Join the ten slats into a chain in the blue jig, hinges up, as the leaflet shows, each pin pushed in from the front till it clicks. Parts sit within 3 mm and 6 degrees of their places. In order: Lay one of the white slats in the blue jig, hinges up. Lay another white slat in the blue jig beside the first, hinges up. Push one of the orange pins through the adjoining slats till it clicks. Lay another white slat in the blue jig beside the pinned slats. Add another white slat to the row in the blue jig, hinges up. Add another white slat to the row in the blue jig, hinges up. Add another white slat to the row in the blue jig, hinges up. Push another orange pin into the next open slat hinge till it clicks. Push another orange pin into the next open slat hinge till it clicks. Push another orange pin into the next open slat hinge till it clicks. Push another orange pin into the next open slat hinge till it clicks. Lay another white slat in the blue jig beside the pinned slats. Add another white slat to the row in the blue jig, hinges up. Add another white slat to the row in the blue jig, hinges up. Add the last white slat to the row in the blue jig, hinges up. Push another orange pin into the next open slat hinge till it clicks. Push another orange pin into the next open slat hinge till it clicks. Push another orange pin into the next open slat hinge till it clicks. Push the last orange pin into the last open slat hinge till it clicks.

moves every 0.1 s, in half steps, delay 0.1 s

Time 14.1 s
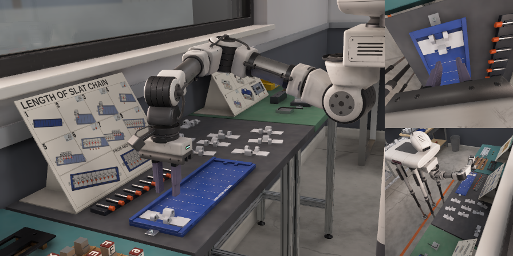C516 R481605485498600501412498547033e520537569

R506494641501496498500
R505498643501496498500
R505500643501496498500
R505500643501496498500
R505502643501496498500
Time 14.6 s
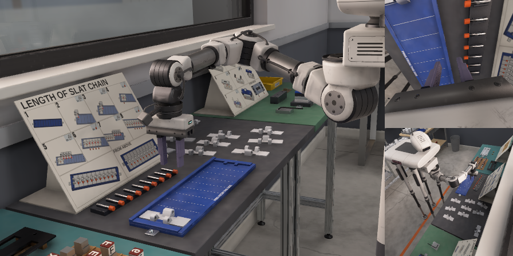C516 R482601522499600502410499543037e540538591

R503502642501496498500
R503502642500496500500
R503500642500496500500
R503502642500496500500
R500502642500496500500
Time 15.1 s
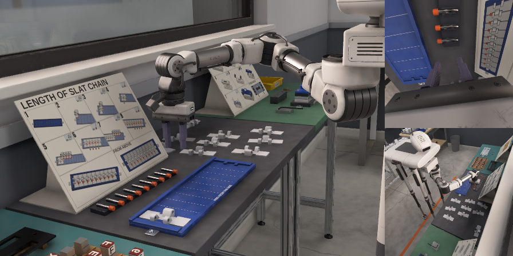C516 R483601554500600501408499540037e560541604

R500504642500496500500
R500502642500496500500
R501502640500496500500
R500502639500496500500
R498504641500494500500
